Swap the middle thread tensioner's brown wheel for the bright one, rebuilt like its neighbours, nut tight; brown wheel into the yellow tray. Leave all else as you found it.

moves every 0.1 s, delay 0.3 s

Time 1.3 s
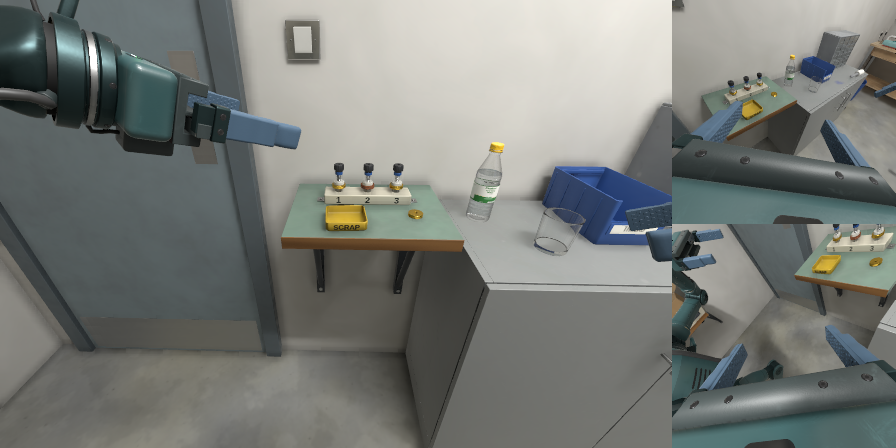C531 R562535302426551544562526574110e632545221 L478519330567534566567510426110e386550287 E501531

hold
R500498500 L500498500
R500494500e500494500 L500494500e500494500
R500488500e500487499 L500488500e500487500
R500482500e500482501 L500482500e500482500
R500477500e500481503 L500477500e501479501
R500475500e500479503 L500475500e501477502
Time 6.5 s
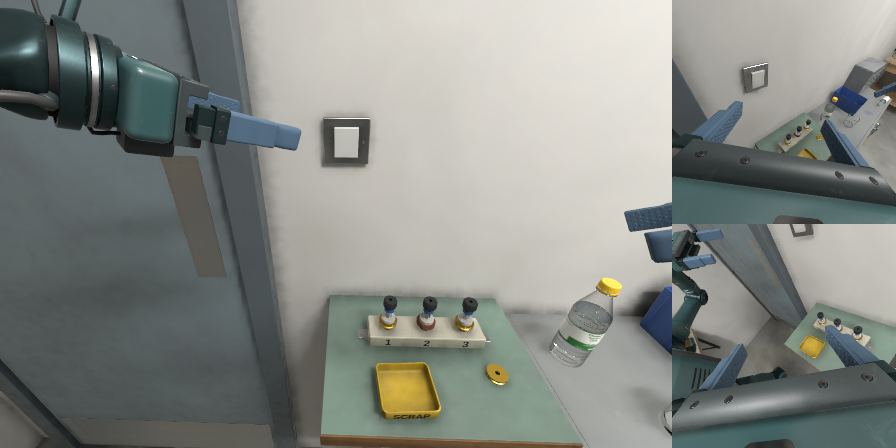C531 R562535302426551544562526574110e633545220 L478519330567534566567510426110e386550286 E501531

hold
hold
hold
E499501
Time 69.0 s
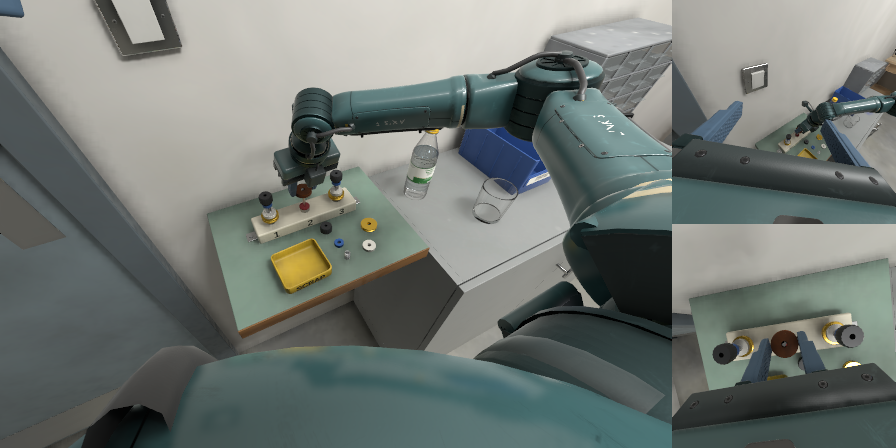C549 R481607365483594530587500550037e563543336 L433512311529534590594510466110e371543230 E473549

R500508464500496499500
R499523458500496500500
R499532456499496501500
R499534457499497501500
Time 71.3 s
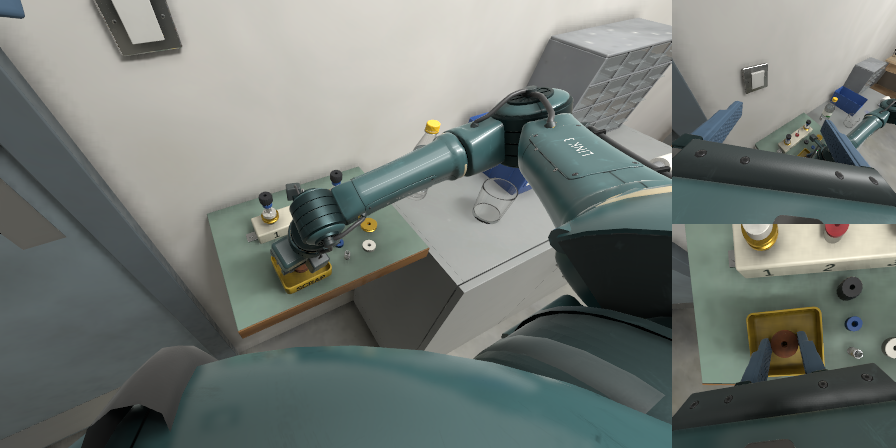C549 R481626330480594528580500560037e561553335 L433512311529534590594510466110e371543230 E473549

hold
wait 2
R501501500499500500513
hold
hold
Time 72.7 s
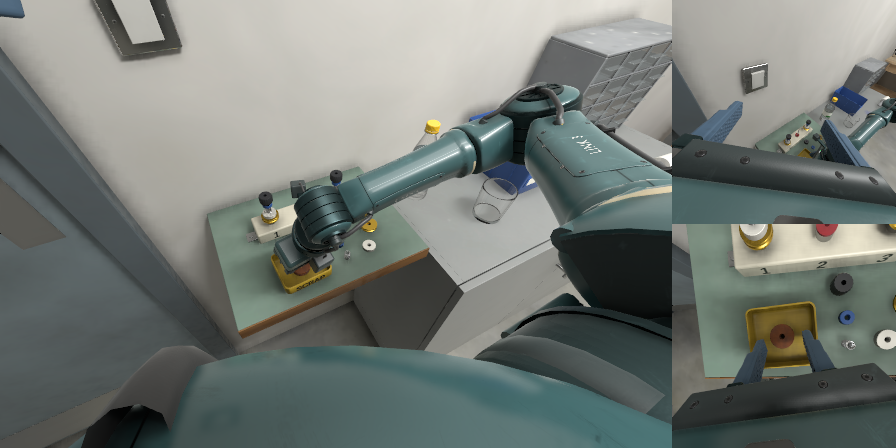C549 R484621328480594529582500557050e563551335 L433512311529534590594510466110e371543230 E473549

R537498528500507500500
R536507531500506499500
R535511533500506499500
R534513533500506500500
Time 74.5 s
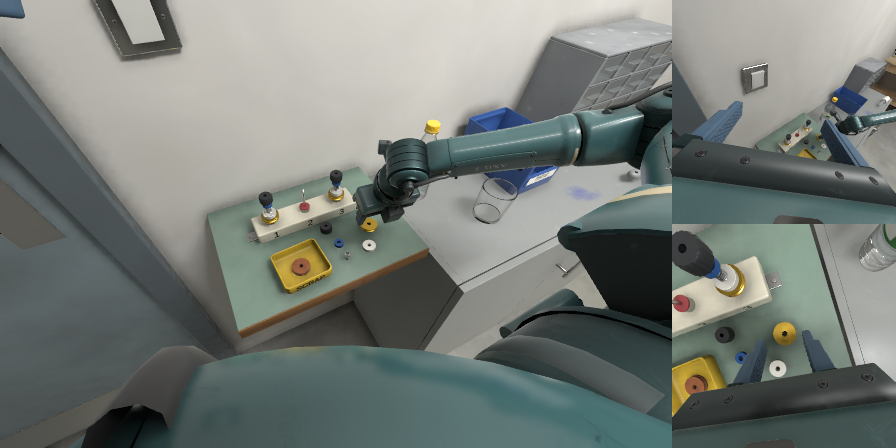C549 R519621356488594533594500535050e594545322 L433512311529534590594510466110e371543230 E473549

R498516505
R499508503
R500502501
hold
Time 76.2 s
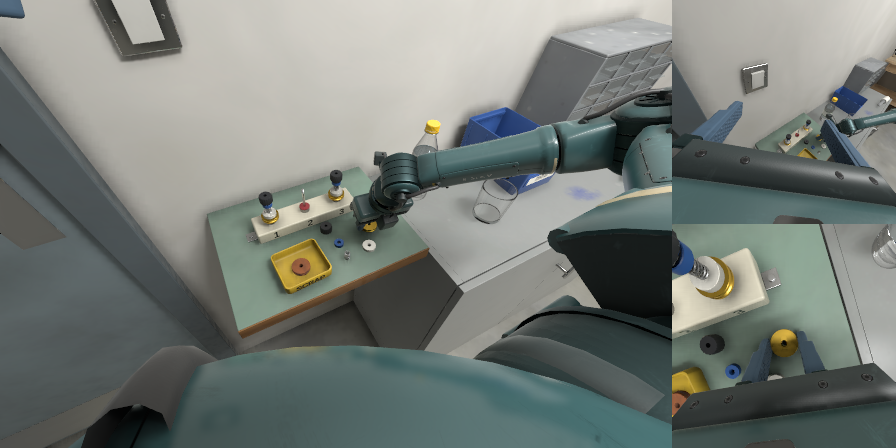C549 R518630358488594533594500535036e591548324 L433512311529534590594510466110e371543230 E473549

R463472507500495500500e473492517
R459472508500495500500e469491518
R458472507500495500500e467490517
R458472507500496500500
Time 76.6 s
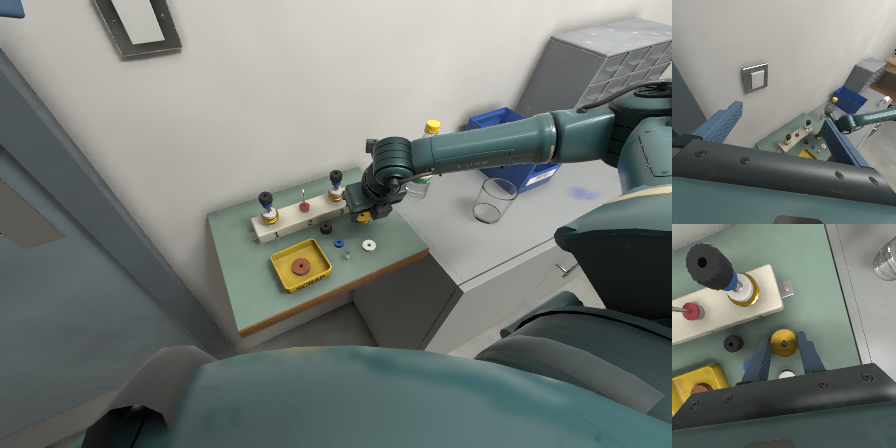C549 R511621360487594532592500538036e588546326 L433512311529534590594510466110e371543230 E473549

R460475507500496500500
R464479506500495500500
R473488505500496501500
R483499503501497501500
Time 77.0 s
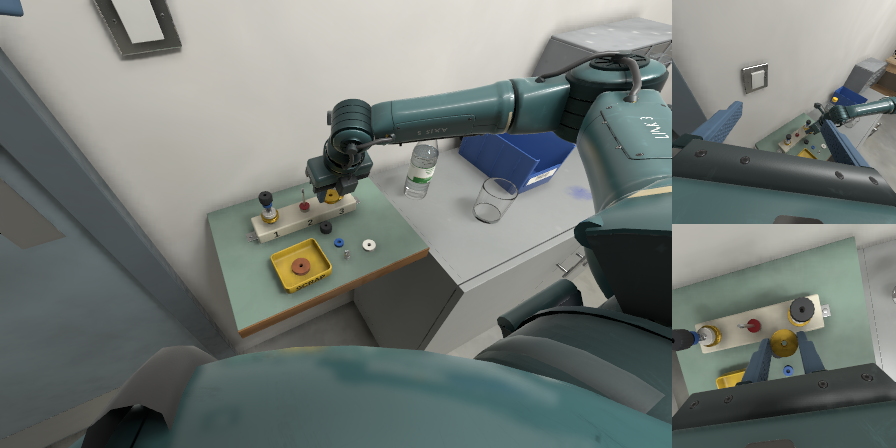C549 R494609363485594531590500544036e574541333 L433512311529534590594510466110e371543231 E473549

R492504501
R498503500
hold
hold
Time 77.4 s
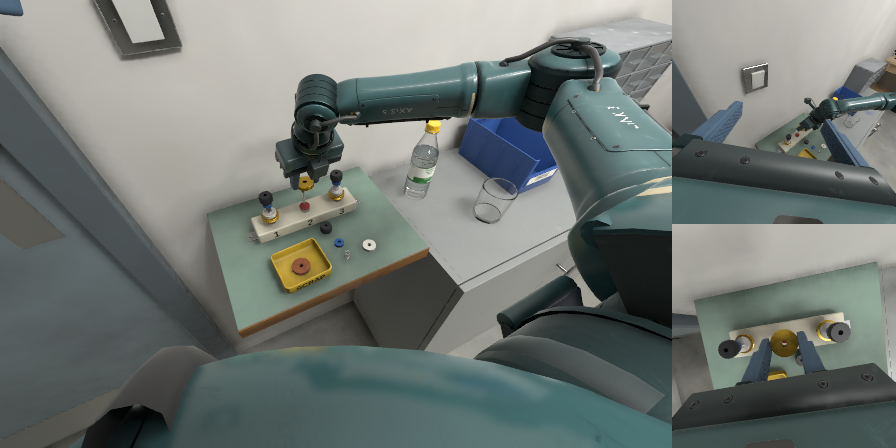C549 R482604365482594530587500550036e564540336 L433512311529534590594510466110e371543231 E473549

R500500500
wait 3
R500501500
R499503500
R499505499
R499506499
R500506500
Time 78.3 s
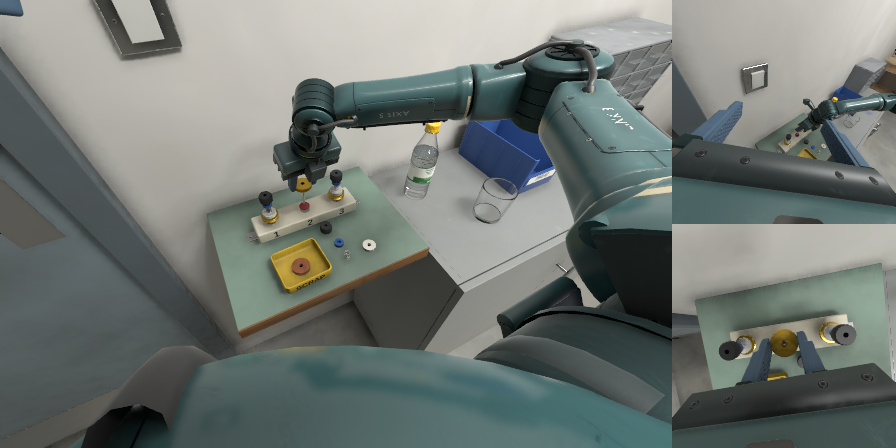C549 R481605365482593531587500550036e563541336 L433512311529534590594510466110e371543231 E473549

R500505501
R500505500
R500505500
R500505500
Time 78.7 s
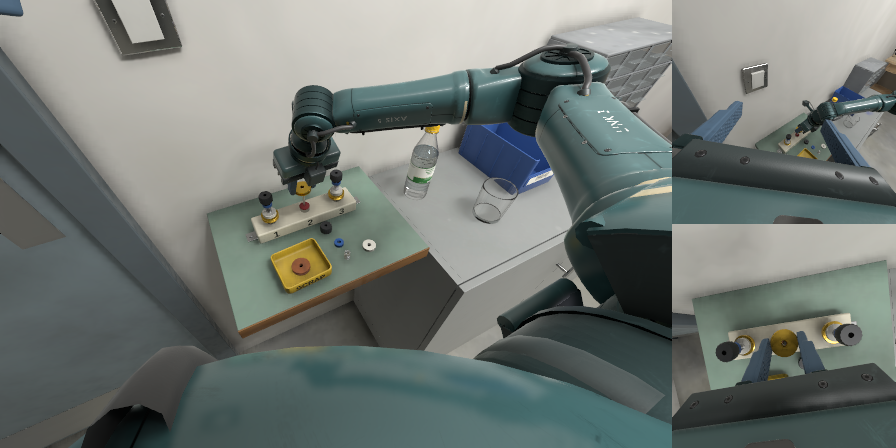C549 R481608365482593531587500550036e563542336 L433512311529534590594510466110e371543231 E473549

R500505500
R500506500
R500506500
R500506500
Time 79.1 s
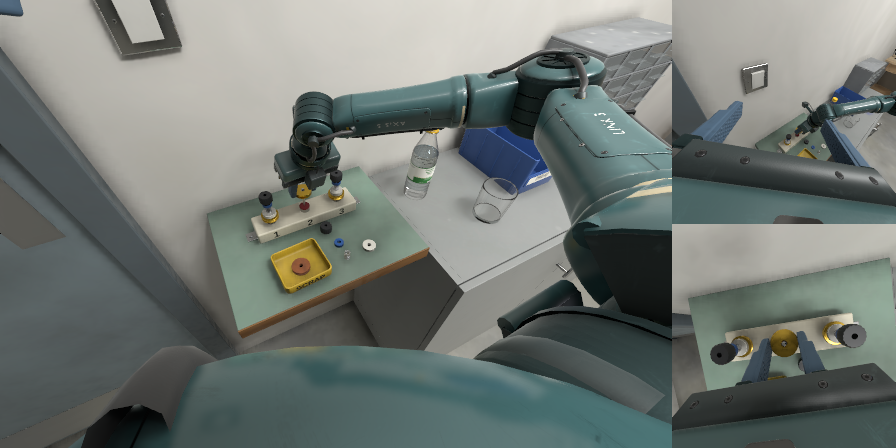C549 R481610365482593531587500550036e563543336 L433512311529534590594510466110e371543231 E473549

R500505500
R500505500
R500505500
R500506500
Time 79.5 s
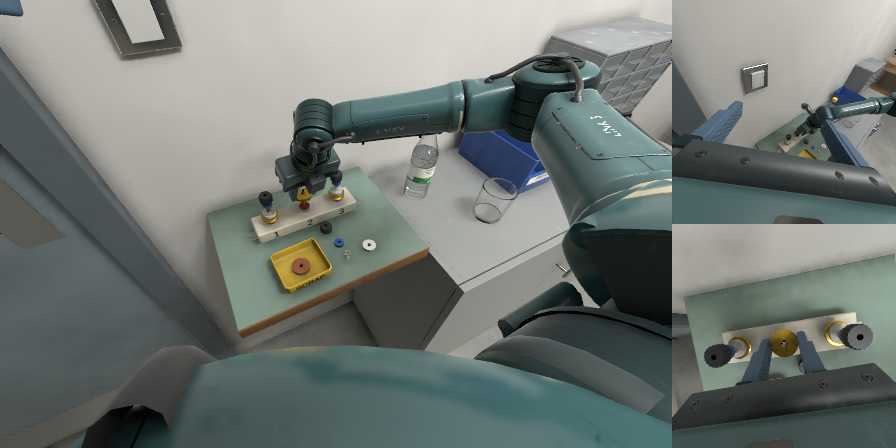C549 R481612365482593531587500550036e562544336 L433512311529534590594510466110e371543231 E473549

R500506500
R500505500
R500505500
R500505500
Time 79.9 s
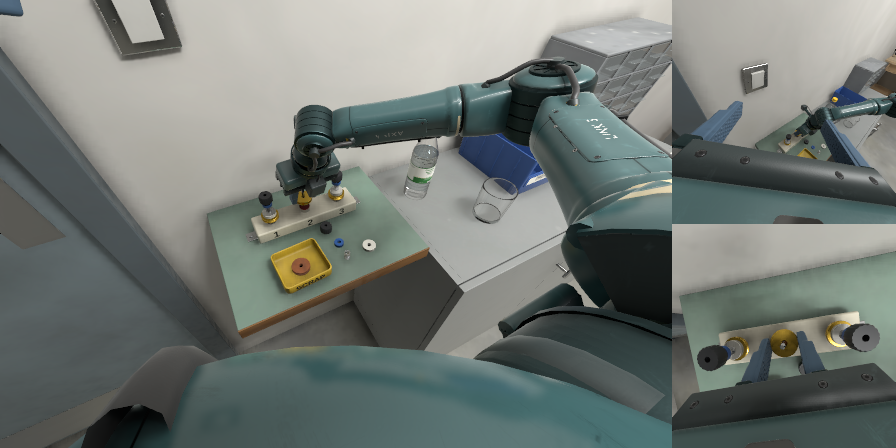C549 R481615365482593531587500550036e562545336 L433512311529534590594510466110e371543231 E473549

R500505500
R500505500
R500506500
R500505500
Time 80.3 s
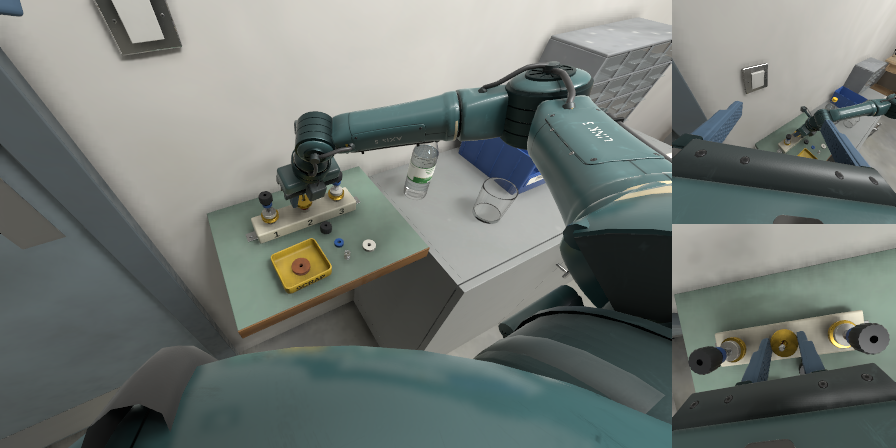C549 R481617365482593531587500550036e562546336 L433512311529534590594510466110e371543231 E473549

hold
hold
R500501500499500500510
R500501500499500500509
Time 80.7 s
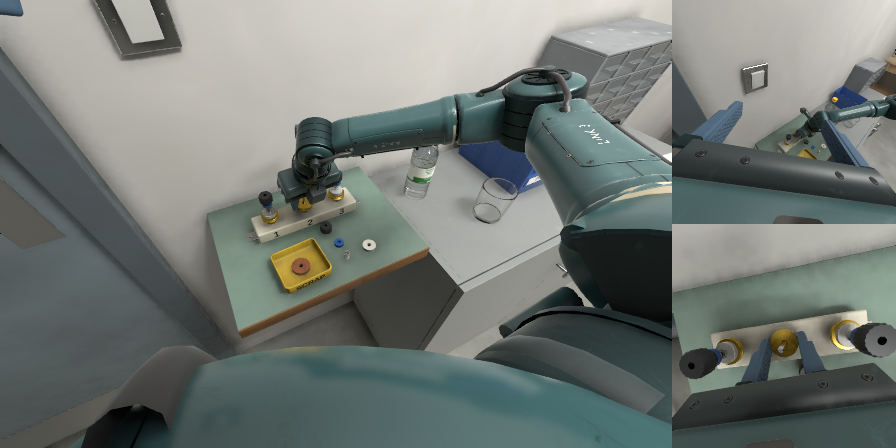C549 R481619365482593531587500550036e561547336 L433512311529534590594510466110e371543231 E473549

hold
hold
R500499499
R503491496500501500500e503493500
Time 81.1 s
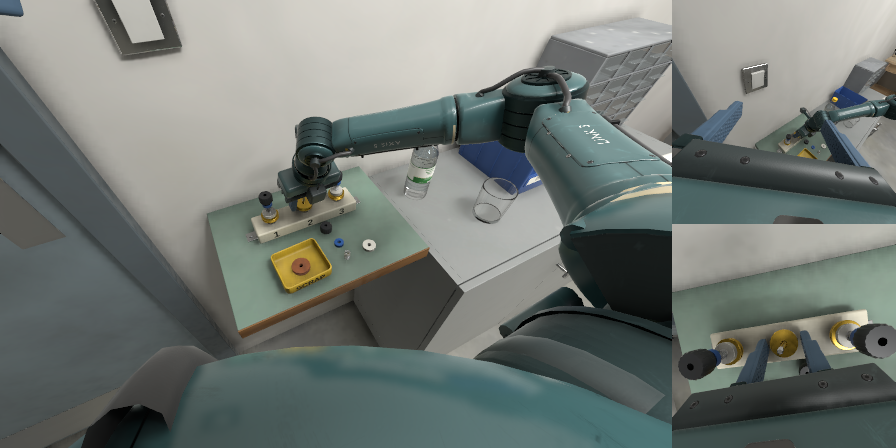C549 R481619365482594530587500550045e561547336 L433512311529534590594510466110e371543230 E473549

R508482492e509488499
R519481485500503499500
R529487478500504499500
R537497475500504500500
R541505474499503500500
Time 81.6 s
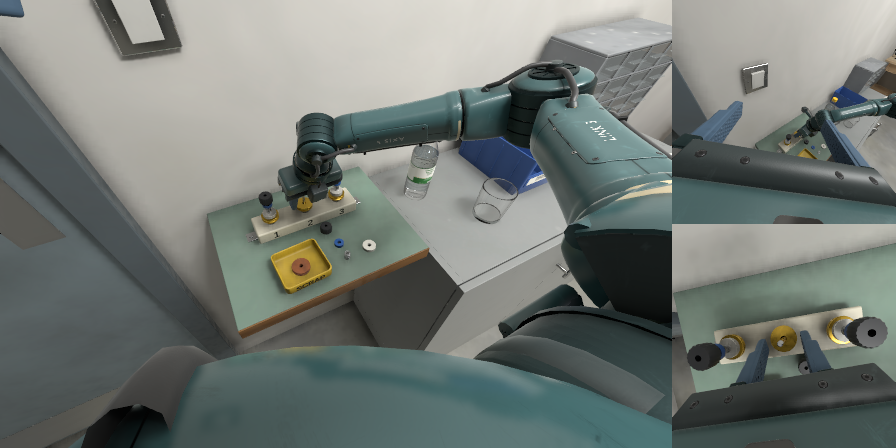C549 R482616363482594530587500549045e563545336 L433512311529534590594510466110e371543230 E473549

R543510474499503500500
R543511474499504500500
R541512475499504499500
R537513478500504499500e529500480
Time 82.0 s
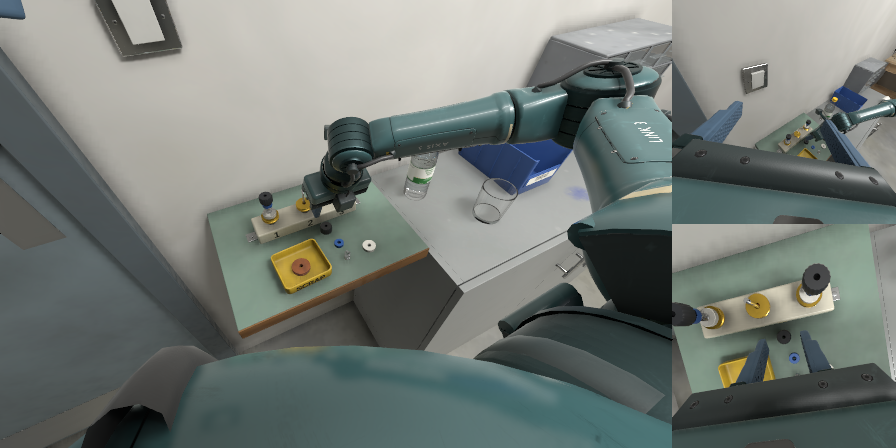C549 R497613353484594531590500544045e578544331 L433512311529534590594510466110e371544230 E473549

R525514486e520499486
R513513494499501500500
R505508499
R502504500
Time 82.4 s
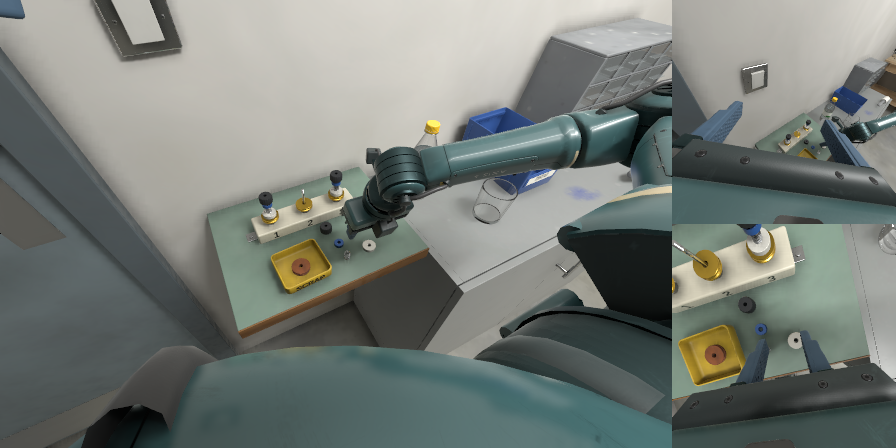C549 R514618342487594531592500539045e593545322 L433512311529534590594510466110e371543230 E473549

hold
R500500500
hold
hold
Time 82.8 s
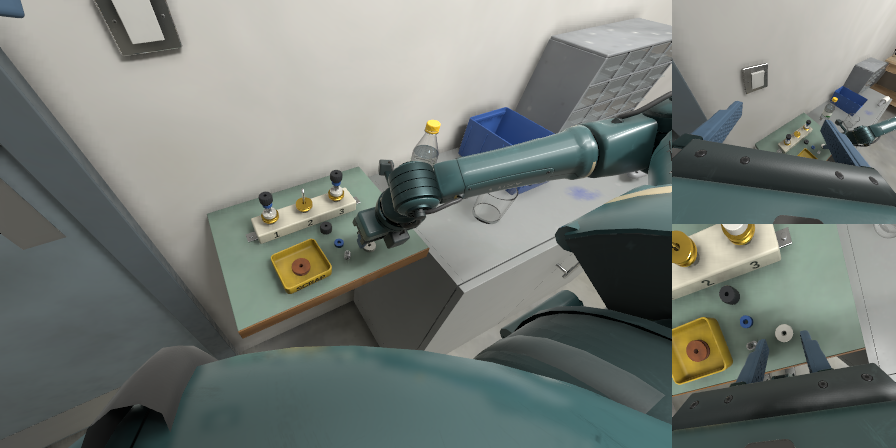C549 R518622341487594531592500538045e596545320 L433512311529534590594510466110e371543230 E473549

hold
R498509503
R496518506
R497520506
R498516505
R499509503
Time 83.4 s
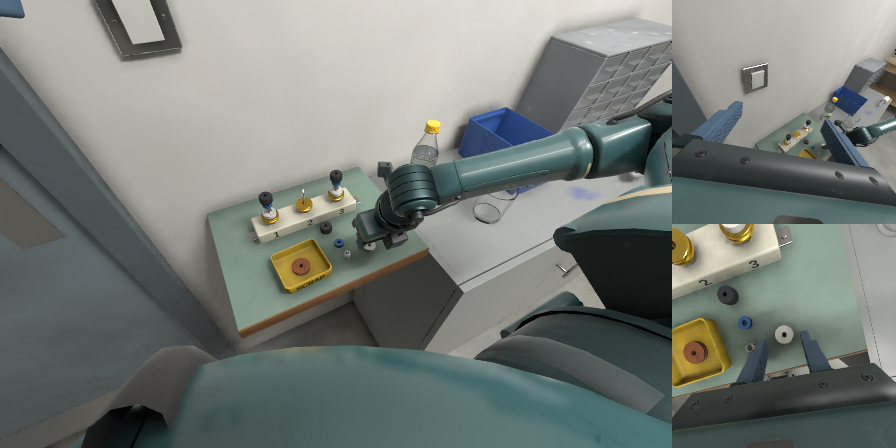C549 R517624342487594531592500538045e595546321 L433512311529534590594510466110e371543231 E473549

hold
hold
hold
hold
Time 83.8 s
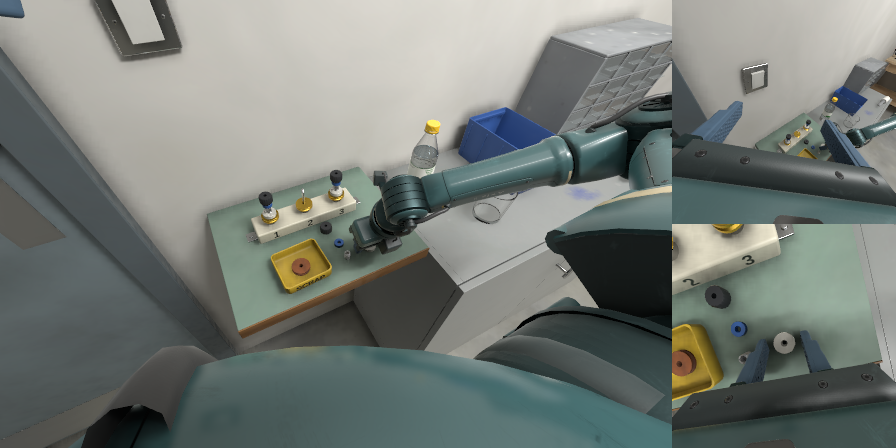C549 R517630343487594531592500538045e592548323 L433512311529534590594510466110e371543231 E473549

R500501501501500500478
hold
R499501500
hold
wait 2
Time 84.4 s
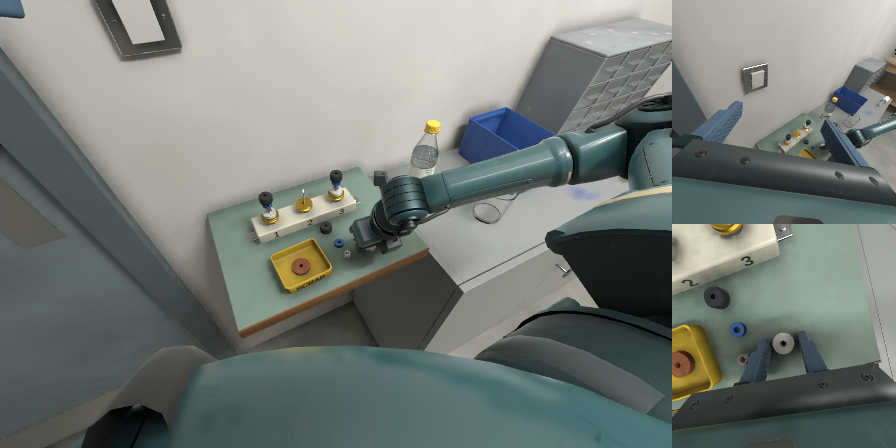C549 R517630344488594532593499538035e592548323 L433512311529534590594510466110e371543231 E473549

R498495501499500501493
R494486503
R485477509500498500500
R473473516500497499500
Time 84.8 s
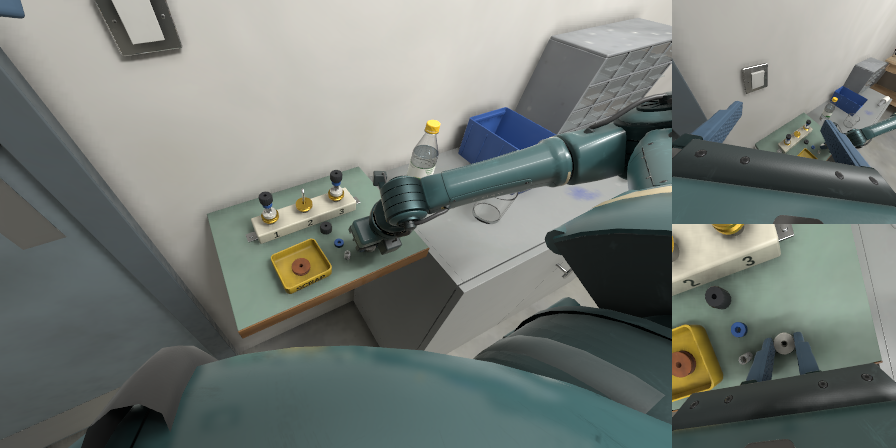C549 R517630343488594532592499538028e592548323 L433512311529534590594510466110e371543230 E473549

R464472522500496499500e470489520
R461472523500496500500
R461472524501496500500
R461472524501496500500
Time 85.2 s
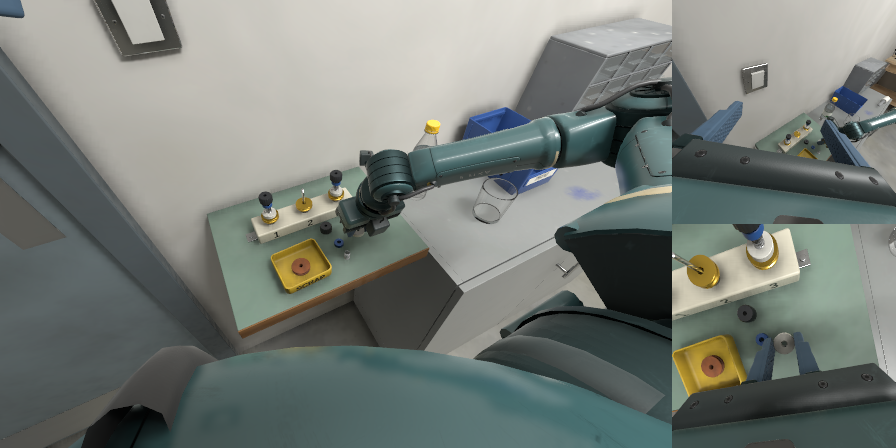C549 R508620349486594531591500541028e588546325 L433512311529534590594510466110e371543230 E473549

R462475522500496500500
R464479521500496500500
R472487516
R483498510500498501500
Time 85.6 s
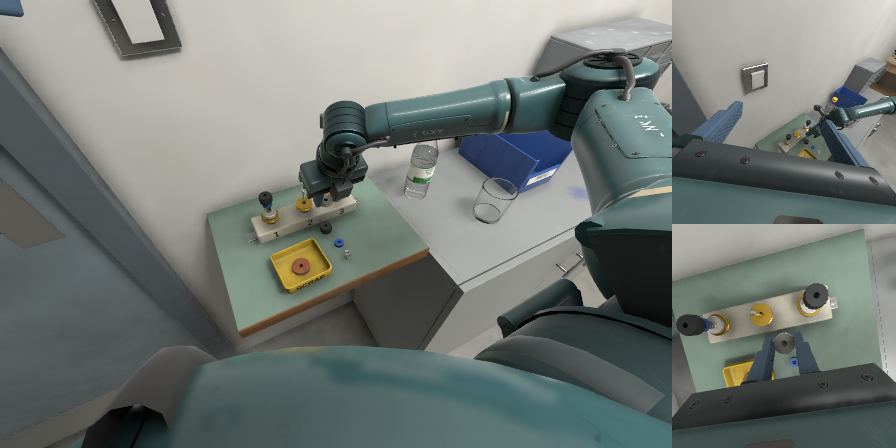C549 R491608359485594530589499546028e574542333 L433512311529534590594510466110e371543231 E473549

R492504505
hold
hold
hold
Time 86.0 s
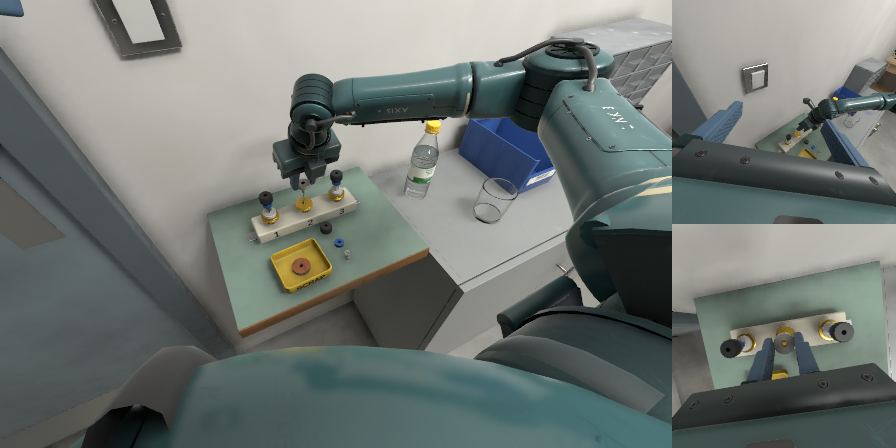C549 R481605365483594529587500550028e563540336 L433512311529534590594510466110e371543231 E473549

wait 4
R500501501
R500504501
R500506500
R500506500
R500505500
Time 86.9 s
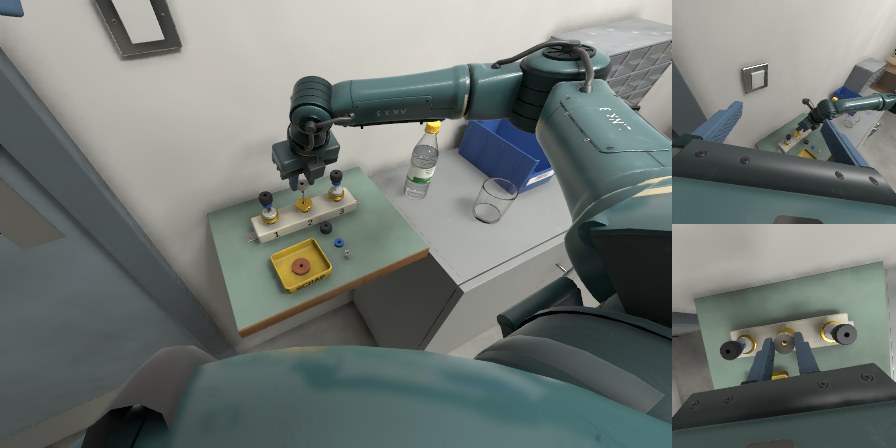C549 R481605365483594529587500550028e563541336 L433512311529534590594510466110e371543230 E473549

R500505500
R500506500
R500506500
R500506500e499499500
